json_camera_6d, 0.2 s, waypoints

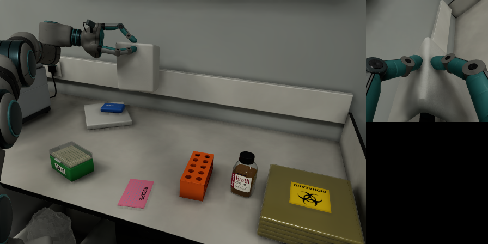R -186 -280 1109, 98 11 17, -15 96 22, 18, tips 0 -18 177, 13 9 177, -19 12 177. Camera 569, 3 -91 -42
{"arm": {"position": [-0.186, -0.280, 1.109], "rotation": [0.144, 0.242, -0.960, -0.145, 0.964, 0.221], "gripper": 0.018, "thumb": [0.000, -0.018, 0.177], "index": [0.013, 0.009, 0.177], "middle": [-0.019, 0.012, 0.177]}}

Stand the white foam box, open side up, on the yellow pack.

{"arm": {"position": [-0.154, -0.293, 1.069], "rotation": [0.069, 0.276, -0.959, -0.275, 0.929, 0.247], "gripper": 0.003, "thumb": [-0.002, 0.002, 0.164], "index": [0.002, 0.005, 0.172], "middle": [0.007, -0.012, 0.155]}}
